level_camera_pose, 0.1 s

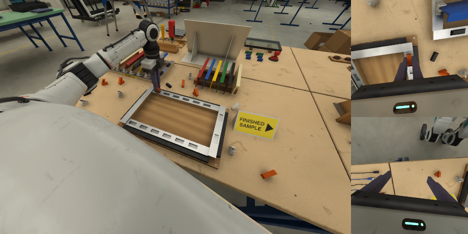R 470 308 -13, 0 100 0, -82 0 57, 128. L -103 408 537, -1 100 1, 38 -1 92, 15. Base. Head 35 52. Camera 476, 0 79 62, 100 0 0
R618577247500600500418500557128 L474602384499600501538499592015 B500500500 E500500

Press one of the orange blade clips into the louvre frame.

L474603384500600501538499593001
